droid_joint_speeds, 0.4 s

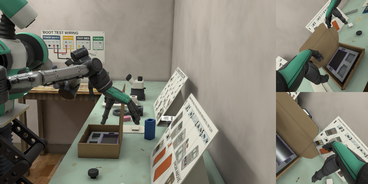R joints 89 64 -81 118 -117 65 -136, 516 -181 957, -1 1 -100, 97 26 -1, 96, tips 15 -12 123, 21 106 124, 4 106 125, -13 107 122, -28 104 102. L joints 39 33 -33 138 37 -99 32, 409 70 973, 5 -3 -100, -90 44 -6, 57, tips 15 -14 124, 24 -86 125, 6 -85 125, -10 -40 66, -22 -39 59. Torso joints 238. Base. Camera 578 -1172 1285, 0 98 -22, 100 0 2

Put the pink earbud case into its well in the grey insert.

[0.00, 0.00, 0.00, 0.00, 0.00, 0.00, 0.00, 0.00, 0.000, 0.000, 0.000, 0.000, 0.000, 0.000, 0.000, 0.000, 0.000, 0.000, 0.000, 0.000, 0.000, 0.000, 0.000, -0.15, 0.43, 0.71, -0.26, 0.99, 0.07, -0.92, 0.48, 0.000, -0.004, 0.000, 0.000, 0.011, 0.000, 0.000, 0.011, -0.001, 0.000, -0.001, -0.002, 0.002, 0.000, 0.000, 0.000, 0.000, 0.000, 0.000]
